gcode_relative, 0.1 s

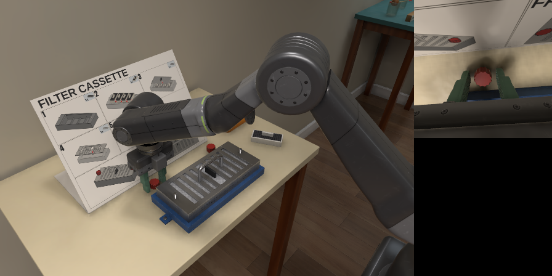R 686 187 867, 0 0 -100, -5 -100 0, 42. Base. Camera 155 560 1496, 54 -59 -60, -74 -67 0

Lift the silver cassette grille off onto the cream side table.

G91 G1 X-0.5 Y-0.6 Z11.4 A0.0 B0.0 C-0.5 S41.8
